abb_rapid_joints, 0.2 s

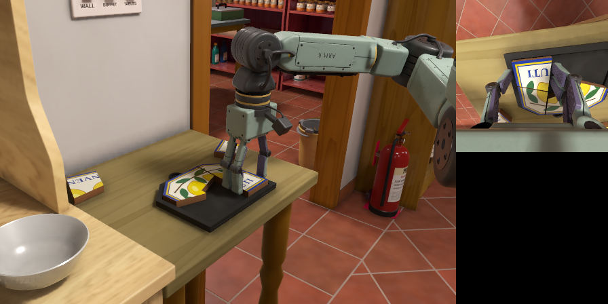R joints 62 95 -81 127 -80 95 -112, 602 12 32, 0 0 -100, 4 100 0, 73. Torso joints 589. Base. Camera 152 593 409, 60 -69 -41, -74 -67 4
MoveAbsJ [62.1,94.7,-80.5,127.2,-80.5,94.7,-111.6], vmax, fine, tool0;
g_MoveTo 72.6;
Set_torso [588.8];
Set_base [0.0,0.0,0.0];

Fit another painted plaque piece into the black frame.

MoveAbsJ [62.2,95.1,-79.9,127.0,-79.8,95.0,-111.7], vmax, fine, tool0;
Set_base [-0.1,0.0,0.0];
